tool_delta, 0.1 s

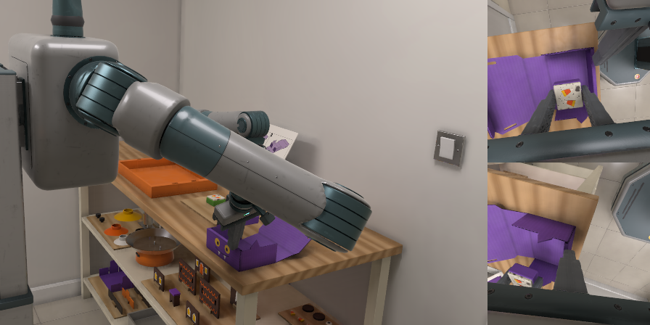R 3 549 1246, -10 86 50, -82 22 -53, 0. L 36 503 1334, -1 100 0, -84 -1 -55, 51. Base. Camera 1482, 1 25 97, 100 -6 0

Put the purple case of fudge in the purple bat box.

R503501503499501500500 L526503508500501501490 B500500500
